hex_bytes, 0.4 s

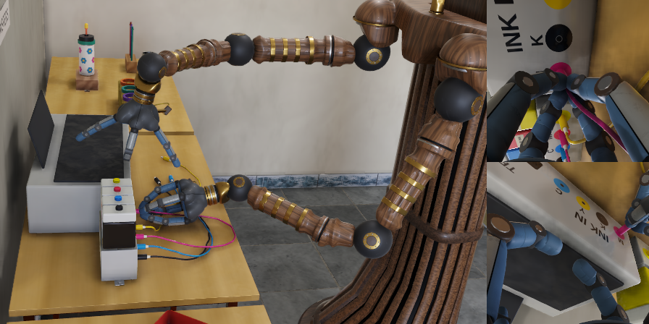R -275 782 1720, -23 97 -1, 5 0 -100, 25, tips 0 -23 163, 146 0 158, 0 23 163, -146 0 158. L -205 912 1627, -95 24 -23, 0 69 72, 0, tips 0 9 179, 12 -1 179, -1 -11 179, -9 0 180. Base. Camera 959, 4 41 91, 100 -9 0

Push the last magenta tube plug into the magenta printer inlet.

800800800800800800DE380080080080080080080080080080080080080380D7D6800800800FFF800800800800800800800800800800800800800800800
